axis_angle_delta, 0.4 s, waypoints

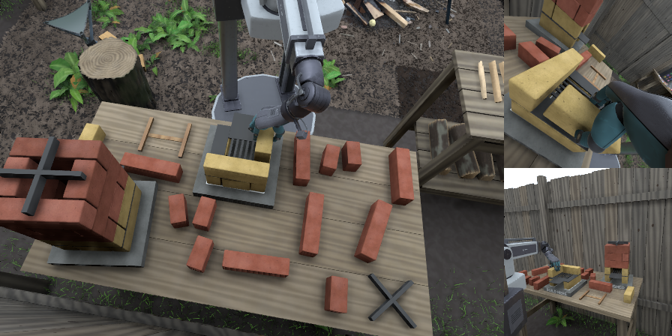R 533 -157 172, 0 2 -100, -34 -94 -2, 45, tips 15 20 122, 21 80 124, 4 79 123, -12 79 120, -28 80 106. Base. Camera 1018 -331 990, -42 12 -90, 19 98 4

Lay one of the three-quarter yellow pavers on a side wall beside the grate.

position: 1.2 -0.4 -1.3; rotation: -0.96 -0.23 0.13 0.7; gripper: 3.0; thumb: 0.1 2.9 -1.0; index: 0.0 -1.1 -0.1; middle: 0.1 -1.1 -0.3; ring: 0.0 -0.6 -0.1; little: 0.0 0.0 0.0
base: 0.0 0.0 0.0
